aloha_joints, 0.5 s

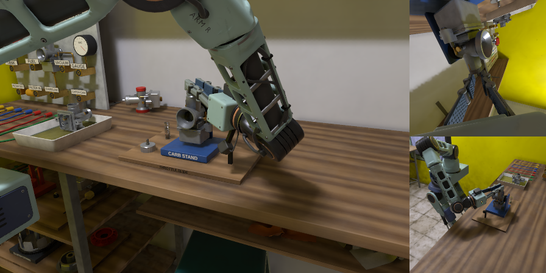R joints 76 65 33 93 57 87 -143, 500 -182 185, 54 83 17, -84 54 0, 18. Torso joints 344. Camera -167 -513 328, 85 40 -34, 42 -91 -2
[1.329, 1.131, 0.581, 1.619, 1.003, 1.518, -2.494, 0.13, 0.344]

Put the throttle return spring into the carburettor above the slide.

[1.236, 0.768, 0.544, 1.750, 0.944, 1.279, -2.337, 0.26, 0.344]
